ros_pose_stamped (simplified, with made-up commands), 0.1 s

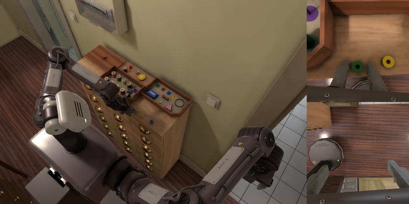R 349 -529 279, 0 0 -100, 0 -100 0, 110. L 443 118 21, 47 -10 -88, -20 -98 0, 33. Base. Camera -11 -401 1087, 44 35 -83, 59 -80 -2
right_pose: {position: {x: 0.3485, y: -0.5292, z: 0.2787}, orientation: {x: -1.000, y: 0.000, z: 0.001, w: 0.001}}
right_gripper: {position: 0.1100}
left_pose: {position: {x: 0.4435, y: 0.1178, z: 0.0209}, orientation: {x: 0.964, y: -0.099, z: 0.245, w: 0.026}}
left_gripper: {position: 0.0326}
base: {forward: 0.0000, left: 0.0000, turn_left: 0.000}

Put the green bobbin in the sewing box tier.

right_pose: {position: {x: 0.3483, y: -0.5292, z: 0.2788}, orientation: {x: -1.000, y: 0.000, z: 0.001, w: 0.001}}
left_pose: {position: {x: 0.4431, y: 0.1179, z: 0.0180}, orientation: {x: 0.964, y: -0.099, z: 0.245, w: 0.027}}
base: {forward: 0.0000, left: 0.0002, turn_left: 0.000}
